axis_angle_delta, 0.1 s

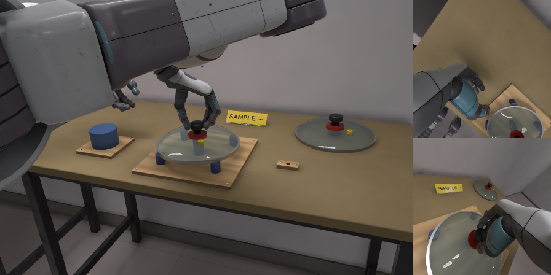R 739 -189 117, 0 0 -100, 47 -88 0, 33, tips 16 29 153, 35 83 155, 9 83 154. L 811 69 153, -22 -79 -57, -15 -55 82, 43, tips 21 -27 153, 30 -89 155, 6 -90 154. Camera -171 -568 525, 85 33 -42, 34 -94 -5

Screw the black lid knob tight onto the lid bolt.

right position: 0.0 0.0 0.3; rotation: 0.07 0.14 -0.99 0.6; gripper: 3.4; thumb: 0.0 -0.1 0.0; index: 0.0 0.1 0.0; middle: 0.0 0.1 0.0
left position: 0.0 0.0 0.0; gripper: 4.2; thumb: 0.0 -0.1 0.0; middle: 0.0 -0.1 0.0
